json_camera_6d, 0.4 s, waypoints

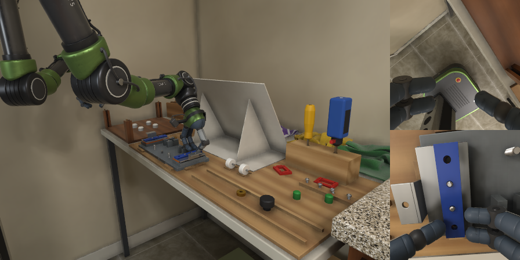R 2 75 902, 5 97 25, -57 -18 80, 20, tips 0 -18 129, 12 18 131, -12 18 131. L -441 -98 1164, 5 96 27, 99 -1 -12, 40, tips 0 29 129, 12 -28 131, -12 -28 131. Base. Camera 366, -5 -96 -28
{"right": {"position": [0.002, 0.075, 0.902], "rotation": [-0.820, 0.181, -0.542, -0.570, -0.183, 0.801], "gripper": 0.020, "thumb": [0.000, -0.018, 0.129], "index": [0.012, 0.018, 0.131], "middle": [-0.012, 0.018, 0.131]}, "left": {"position": [-0.441, -0.098, 1.164], "rotation": [0.112, -0.276, 0.955, 0.993, -0.013, -0.121], "gripper": 0.040, "thumb": [0.000, 0.029, 0.129], "index": [0.012, -0.028, 0.131], "middle": [-0.012, -0.028, 0.131]}, "base": [0.000, 0.000, 0.000]}

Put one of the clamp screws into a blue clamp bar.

{"right": {"position": [0.001, 0.057, 0.896], "rotation": [-0.820, 0.192, -0.539, -0.570, -0.187, 0.800], "gripper": 0.020, "thumb": [0.000, -0.019, 0.129], "index": [0.012, 0.019, 0.130], "middle": [-0.012, 0.018, 0.131]}, "left": {"position": [-0.441, -0.098, 1.164], "rotation": [0.112, -0.276, 0.954, 0.993, -0.012, -0.120], "gripper": 0.040, "thumb": [0.000, 0.029, 0.129], "index": [0.012, -0.028, 0.131], "middle": [-0.012, -0.027, 0.131]}, "base": [0.001, 0.000, 0.000]}
